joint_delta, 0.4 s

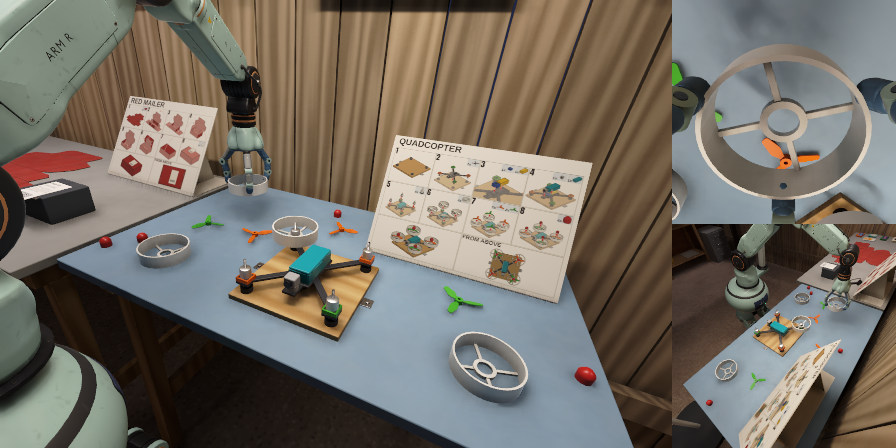R joints -11 35 77 -3 57 92, 560 116 112, 1 0 -100, 19 -98 0, 99, tips 0 -58 147, 49 29 147, -50 28 147. Torso joints 218. Base. Camera -109 -419 406, 83 33 -45, 40 -92 7

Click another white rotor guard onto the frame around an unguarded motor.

R548372721506411352485t500517500i478486497m522488498 B500500500
